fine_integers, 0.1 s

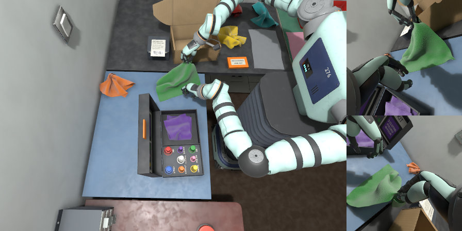R 512 -216 132, 0 0 -100, 94 34 0, 0, tips 12 31 105, 18 40 105, 5 41 104. L 500 -55 86, 7 -4 -100, -80 60 -8, 18, tips 13 -26 103, 18 -56 104, 3 -59 104. Base. Camera 600 379 870, -2 -39 -92, -100 1 2
51161,-21643,13161,18063,25662,32,0,1226,3050,10497,1750,3956,10465,511,4094,10429,49986,-5470,8610,-13827,27761,-1073,1846,1328,-2643,10268,1761,-5582,10428,308,-5917,10431,0,0,0

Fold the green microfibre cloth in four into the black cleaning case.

51188,-21664,13229,18053,25708,43,0,1554,5653,9300,1558,2282,9642,435,3511,10085,47290,-7679,8262,-15103,26988,-1279,3045,1276,-1783,10387,1761,-6064,10601,308,-6062,10476,4,-1,1
